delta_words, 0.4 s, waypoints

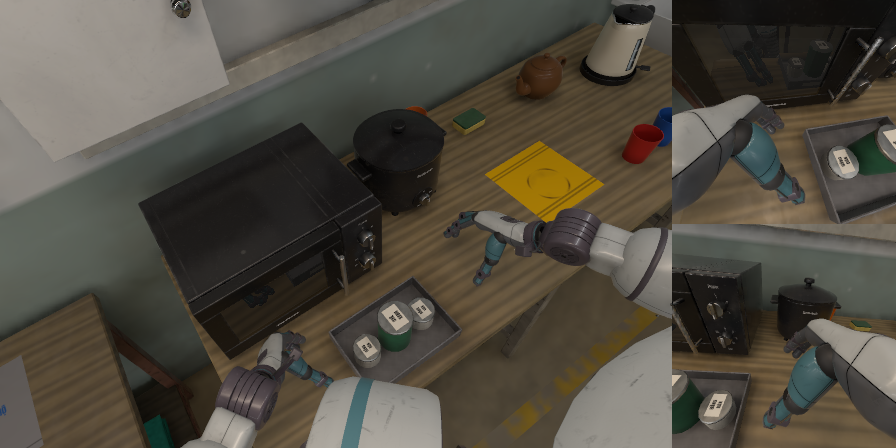R 225 874 548, -45 89 -8, -32 -8 95, 112, tips 22 -8 153, 30 124 155, 6 124 154. L -138 937 330, 57 82 12, 56 -27 -78, 112, tips 22 8 153, 30 -124 155, 6 -124 154. Camera 1021, -7 80 60, 100 9 0

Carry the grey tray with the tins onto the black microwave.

R left 16 down 76 near 22 tipnear 1 ccw 11 tipright 8 open 1t500500500i500501500m500500500 L right 13 down 29 near 13 tipaway 12 cw 2 tipleft 11 close 1t500500500i500500500m500501500
